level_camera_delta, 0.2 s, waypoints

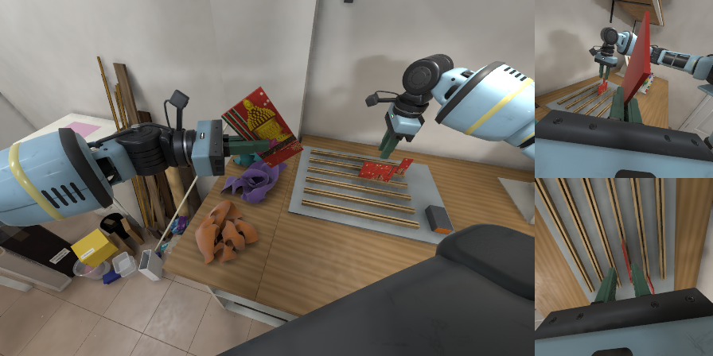R 340 369 452, -1 100 -1, 25 1 97, 26. L -10 233 308, 99 4 15, 15 0 -99, 3. Base. Camera 511, 0 73 68, 100 0 0

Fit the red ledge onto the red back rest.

R506526503500500499500 L500500500500500501497 B500500500
